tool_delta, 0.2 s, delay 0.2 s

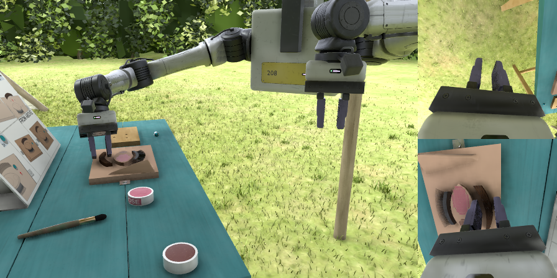R -282 288 846, 18 87 -46, -94 1 -35, 27. L 214 151 599, -4 99 -12, -96 0 30, 22. Base. Camera 330, 0 29 96, 100 1 0

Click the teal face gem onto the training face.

R498480457501497500513 L500500500 B500500500
